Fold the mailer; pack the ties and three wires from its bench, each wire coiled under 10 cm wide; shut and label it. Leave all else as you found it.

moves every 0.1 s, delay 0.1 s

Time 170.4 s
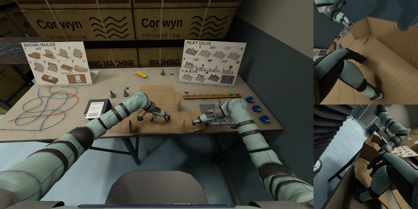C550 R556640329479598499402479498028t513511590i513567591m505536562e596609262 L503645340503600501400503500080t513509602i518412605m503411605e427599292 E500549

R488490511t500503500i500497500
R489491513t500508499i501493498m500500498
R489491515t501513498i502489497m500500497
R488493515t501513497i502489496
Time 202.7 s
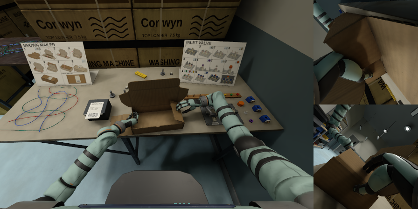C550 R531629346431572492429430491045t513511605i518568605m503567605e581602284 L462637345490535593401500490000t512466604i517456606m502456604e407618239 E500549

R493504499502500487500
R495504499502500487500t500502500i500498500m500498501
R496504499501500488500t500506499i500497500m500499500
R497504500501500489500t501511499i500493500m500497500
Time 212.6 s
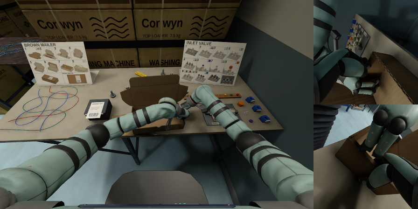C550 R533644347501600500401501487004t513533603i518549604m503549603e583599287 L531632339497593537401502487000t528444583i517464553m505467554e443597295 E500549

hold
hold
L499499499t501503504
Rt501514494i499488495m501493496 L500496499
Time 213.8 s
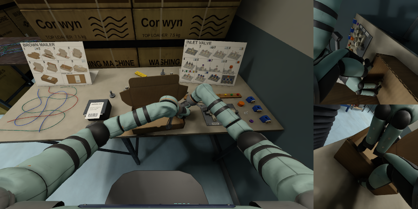C551 R533642347500600500401500487012t513528603i518553605m503553603e583599286 L531630338496592539401501486000t529446586i517465553m505467554e442596294 E500549

Rm501502502
hold
Ri500501500
hold
L499498498
R499498498 L498497497
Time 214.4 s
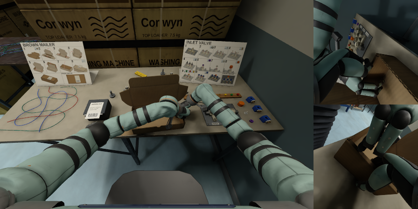C551 R533642347500600500401500487023t512521604i518557605m504557606e583599286 L531630338496592539401501487000t529446585i517465553m505467554e442596294 E500549

hold
hold
R499499499t500502500i500498500m500498500 L499492499
Rt500505500i500495500m500494500 L496484499
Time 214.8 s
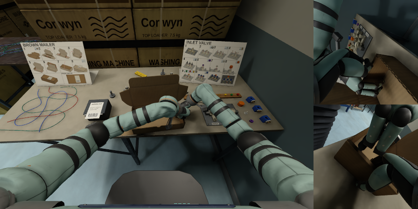C551 R532642347500600500401500487024t512521604i518558605m504557606e583599286 L531629338496592539401501487000t529446585i517465553m505467554e442596294 E500549

Ri500495500 L482478498496501500500
Rt500504500i500494500m500494500 L467476496491502499500
Rt500504500i500494500m500494500 L457480496490503499500
Rt500504500i500494500m500494499 L453486495490503500500
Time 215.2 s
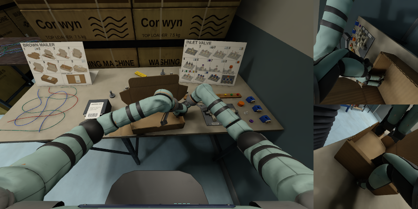C551 R532642347500600500401500487014t513526604i518553606m504552606e583599286 L524621337497594533401501488000t529446585i517465553m505467554e435594296 E500549

Rt500504500i500494500m500500499 L452491495489503500500
Rt500499500i500494500 L452493496488503500500
R504498499t500504499i500497499m500497499 L453494496489503500500
R509499498500501500500t501512496i499492496m500494498 L453494496489503500500
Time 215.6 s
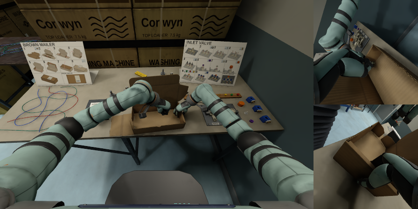C551 R532642347500600500401500487008t513528605i518548606m504549605e583599286 L504617335499598518400500492000t529446585i517465553m505467554e418590296 E500549

R514499498500502500500t502520492i499489494m500492497 L452495495489503500500e468491490
R518498498500502500500t503521492i499488494m500493497 L456495495490503500500
R521498498500502500500 L473496497493502500500
R524498499500503500500t502519493
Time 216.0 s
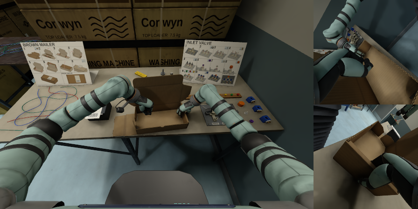C551 R538642346500600500401500489004t512530604i518546605m503547605e587599284 L484615333500600504400500497000t529446585i517465553m505467554e403586291 E500549

R524499499500503500500m501493497 L499499499
R524499498500502500500
R523498498500502500500 L500499499
R522498498500503500500
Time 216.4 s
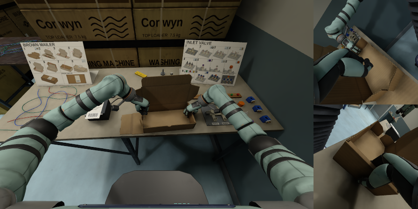C551 R548642346500600500400500493004t512530604i518546605m504547605e592598281 L481615333500600501400500497000t529446585i517465553m505467554e401585291 E500549

R519499498
R516498499500502499500
R512498499
R509498499500501500500
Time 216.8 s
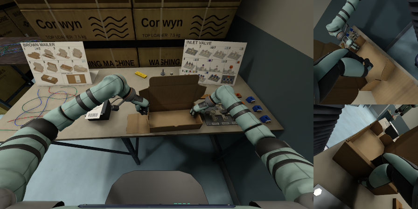C551 R557642346500600500400500496004t512530604i518546605m504547605e596597279 L481615333500600501400500497000t529446585i517465553m505467554e401585291 E500549

R505499499
hold
hold
hold
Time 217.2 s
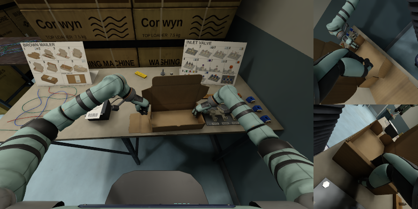C551 R560642346500600500400500497004t512530604i518546605m504547605e597596278 L481615333500600501400500497000t529446585i517465553m505467554e401585291 E500549

Rt501510497i499494498m500496499
Rt500501500i500500501m500499500
Rt500499500i500501500m500501500
Rt500499500i500501500m500502500
Rt500498499i500502499m500503499
Rt500498500i500503500m500503500
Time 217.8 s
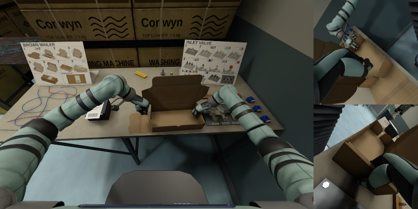C551 R560642346500600500400500497008t512527605i518548606m504549605e597596278 L481615333500600501400500497000t529446585i517465553m505467554e401585291 E500549

Rt500492500i500511500m500509500
Ri500510500
Rt501495500i500507500
hold
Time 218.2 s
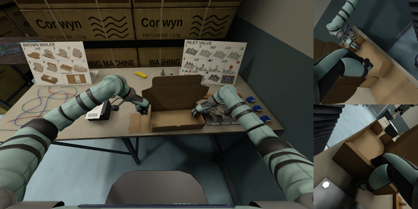C551 R560642346500600500400500497024t512521605i518557605m504557605e597596278 L481615333500600501400500497000t529446585i517465553m505467554e401585291 E500549

hold
hold
R499488499
R499469499
R500460498
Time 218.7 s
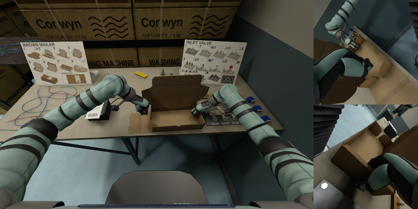C551 R560639346500600500400500497026t513520604i518558605m504558605e598596278 L481615333500600501400500497000t529446585i517465553m505467554e401585291 E500549

R500464498
R500469499
R499471499
R499477499
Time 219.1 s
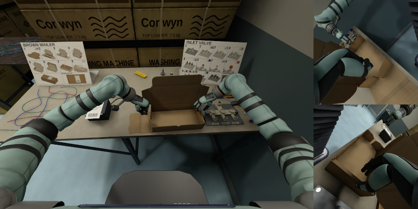C551 R560624346500600501400500497026t513520604i518558605m504558605e603589280 L481615333500600501400500497000t529446585i517465553m505467554e401585291 E500549

hold
R500496499
hold
hold
Lt500501501i500502503
